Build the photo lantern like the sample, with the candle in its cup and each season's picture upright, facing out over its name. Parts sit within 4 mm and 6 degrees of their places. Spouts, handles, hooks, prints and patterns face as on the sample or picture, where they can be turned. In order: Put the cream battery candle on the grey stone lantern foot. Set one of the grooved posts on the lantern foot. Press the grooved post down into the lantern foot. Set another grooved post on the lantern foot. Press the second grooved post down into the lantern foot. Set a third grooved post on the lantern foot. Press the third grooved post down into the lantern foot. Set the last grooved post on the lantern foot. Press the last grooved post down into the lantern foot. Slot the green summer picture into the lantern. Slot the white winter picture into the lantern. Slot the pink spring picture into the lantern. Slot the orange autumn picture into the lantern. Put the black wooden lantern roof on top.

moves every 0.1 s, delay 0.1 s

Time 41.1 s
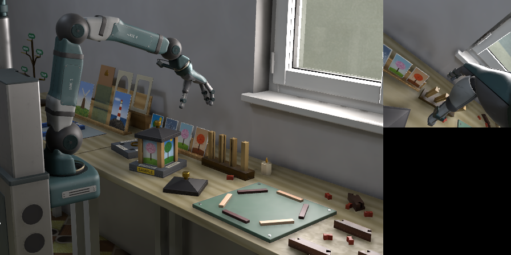C515 R502612758501600499583500556096t515488623i521606624m504606625e407540692

hold
Rt507504501i500503499m500501500
Rt537527501i501509496m500509499
Rt557557487i503525486m500522495
Rt549581466i505530479m500538483
Rt509586453i504527478m500535479
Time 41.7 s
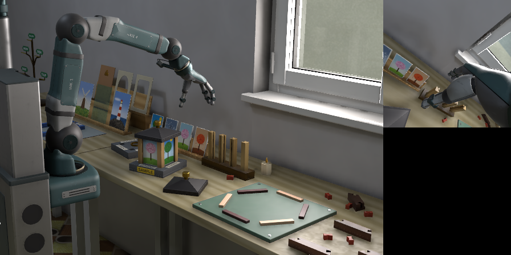C515 R502612758501600499583500556088t553513623i522616620m504617624e407540692

Rt486561464i503516485
Rt481532479i501507493
Rt492511491i500499500
Rt496502499i499480512m501489508
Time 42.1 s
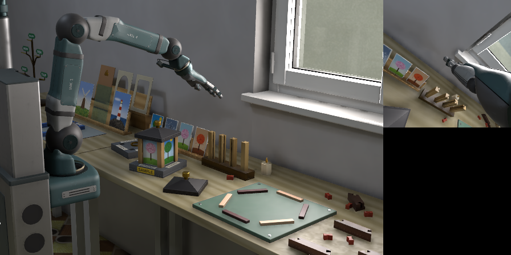C515 R502612758501600499583500556032t563599576i526641600m504652604e407540692

Rt502498503i497457512m501464516
Rt501496504i497450501m501444510
Rt504495504i498463493m500449498
Rt503496503
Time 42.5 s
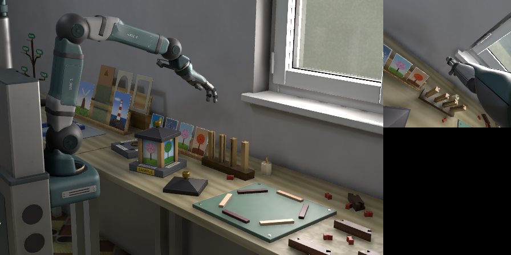C515 R502612758501600499583500556000t561600577i523598613m505614619e407540692

Ri500494497m500488495
hold
Ri500496498m500495498
R501500492498500501500i500493495m500493495
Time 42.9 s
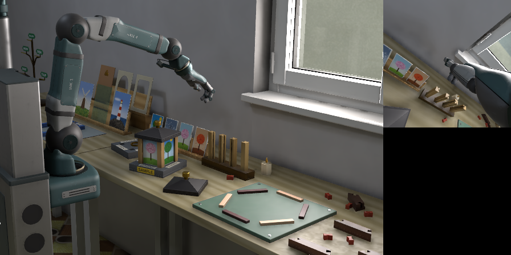C515 R502612758501600499583500556000t564596580i523580605m505584611e407540692

R501500480495499502500t499501500i500493495m500492494
R502500467491498504500t497501500i500493496m500492495
R503500456489498506500t496502499i500492496m500491495
R505500448488498508500i500492494m500491494
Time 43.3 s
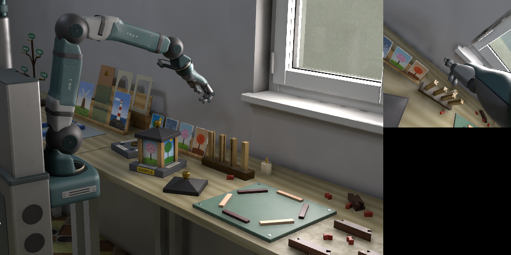C515 R502613750497600492582507557000t563596580i523572600m505575605e407540691

R506500444487497509500t496502499i500493495m500492495
R506501443488496510500t504498501i500501501m500501502
R506501444489496510500
R504501452492497509500
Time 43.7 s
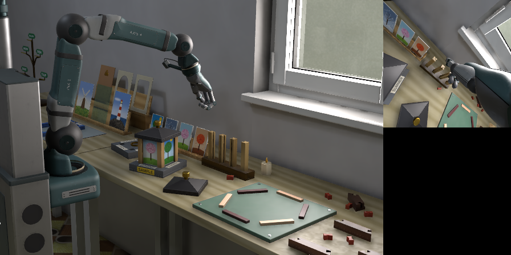C515 R503613727486595474578527557000t560598579i523564595m505566600e409540690

R504500464495498507500
R503500476496498505500
R502500485498498503500
R501500492
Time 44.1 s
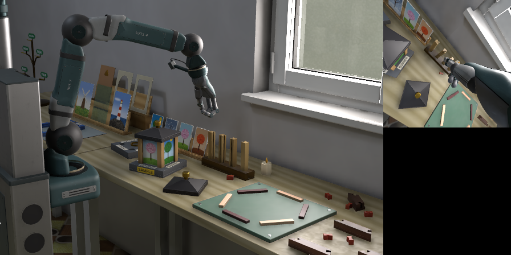C515 R504613711477591465572540557000t564596580i523568597m505570604e413541689

R500500496
hold
hold
Rt501499500
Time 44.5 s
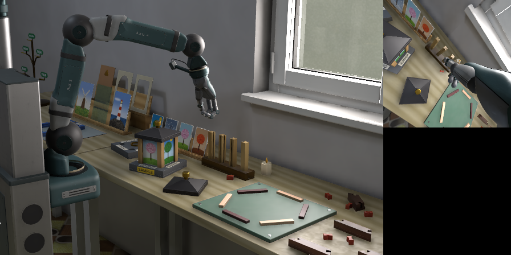C515 R504613709477590464571541557000t564596580i523568597m505570604e413541689

Rt503490506
Rt503490505
Rt508487505
Rt513483504
Rt515481504
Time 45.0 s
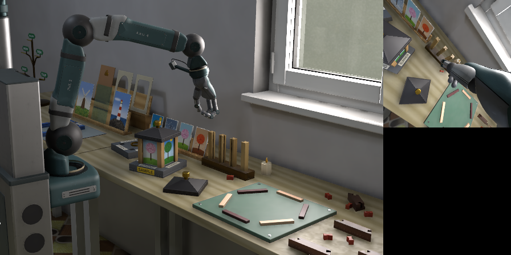C515 R505613709477590464571541557000t568586585i523568597m505570604e413541689

Rt514480504
Rt512480503
Rt510480502
Rt509481500
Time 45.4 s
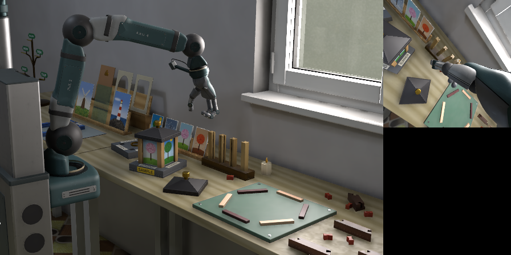C515 R505613709477590464571541557000t586562590i523568597m505570604e413541689

Rt508483498
Rt506484498
Rt505485498
Rt504485498
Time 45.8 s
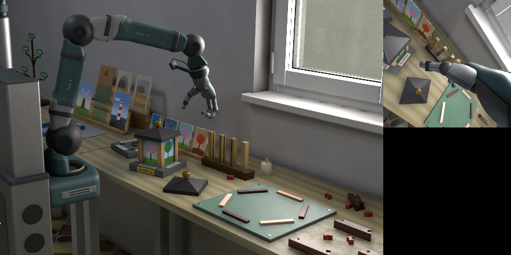C515 R505613709477590464571541557014t596540590i523568597m505570604e413541689

Rt503484498
Rt502486498
R501501500t500491500e502495500
Rt499495501e503492501
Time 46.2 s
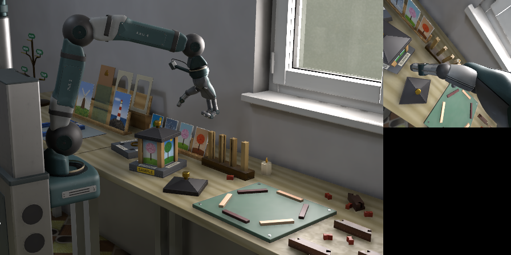C515 R505613709477590464571541557033t600521588i523568597m505570604e413541689

Rt498498502e503490501
Rt498498502e503488501
Rt498499503e503486501
Rt498499503e503485501
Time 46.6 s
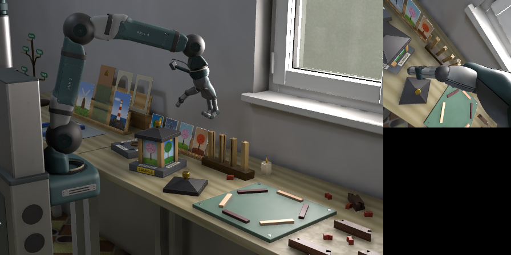C515 R505613709477590464571541557038t598516590i523568597m505570604e413540689

Rt498499503e503485501
Rt498499502e503485501
Rt498499502e503485501
Rt498499502e503485501
Rt498499502e503485501
Rt497499502e503485501
Rt497499502e503485501
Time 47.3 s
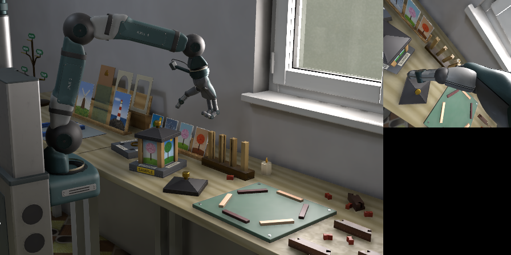C515 R505613709477590464571541557040t594514595i523568597m505570604e413540689

Rt498499502e503485501
Rt498499503e503485501
Rt495499503e503485501
Rt483494512e503485501
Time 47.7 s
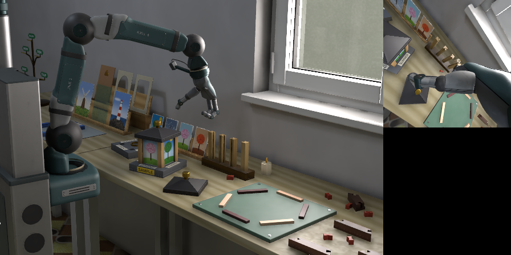C515 R505613709477590464571541557042t591512598i523568597m505570604e413540689

Rt479493514e503485501
Rt476495514e503485501
Rt476498511e503485501
Rt475499509e503485501
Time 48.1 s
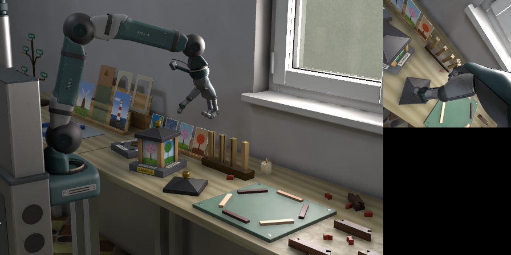C515 R505613709477590464571541557049t565505615i523568597m505570604e413540689

Rt475497507
Rt477500504
Rt479501502 B501500501
Rt479503501 B510500508
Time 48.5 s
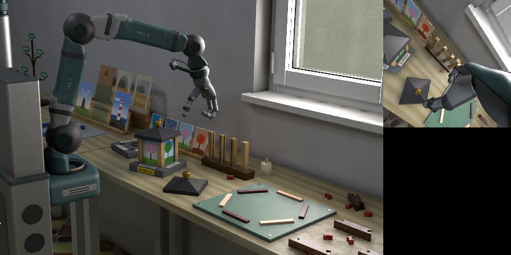C515 R505613709477590464571541557049t534504624i523568597m505570604e413540689

Rt484502501 B523500519
Rt491501500 B533501527
B531501526
B519500515
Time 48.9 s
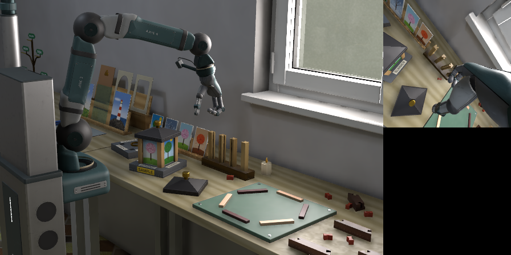C515 R511613722479590462567541561047t516507624i523568597m505570604e420540696

hold
hold
hold
hold
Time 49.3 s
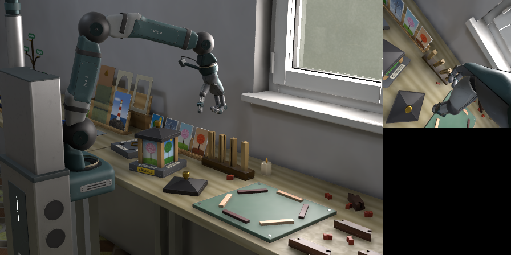C515 R513613725479590462567541562047t515507624i523568597m505570604e423540699

hold
hold
R511506503
R523512507
